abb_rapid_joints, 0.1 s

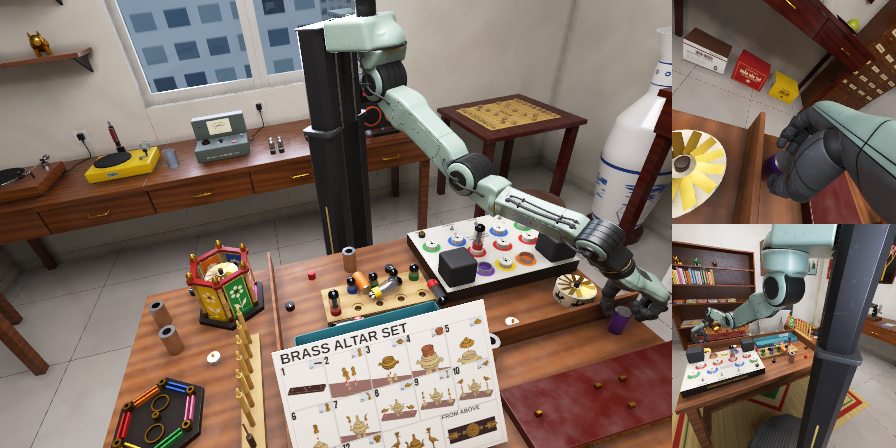R joints 23 55 36 28 -66 -51, 817 -206 69, -1 0 -100, 92 39 -1, 42, tips 19 26 148, 31 87 150, 8 88 149, -13 48 80. Torso joints 564. Base. Camera 626 -1061 818, -50 66 -56, 83 55 -10
MoveAbsJ [22.9,54.8,36.1,27.7,-66.5,-51.3], vmax, fine, tool0;
g_MoveTo 42.1;
Set_thumb [19.5,26.1,148.2];
Set_index [30.6,87.2,149.7];
Set_middle [8.0,87.5,149.5];
Set_ring [-13.4,48.2,80.1];
Set_torso [563.9];
Set_base [0.0,0.0,0.0];

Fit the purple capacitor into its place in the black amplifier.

MoveAbsJ [23.0,54.9,34.9,28.0,-65.3,-52.0], vmax, fine, tool0;
g_MoveTo 32.9;
Set_thumb [19.5,26.1,149.2];
Set_index [30.6,86.2,149.7];
Set_middle [8.0,86.5,149.5];
Set_ring [-13.4,48.2,79.1];
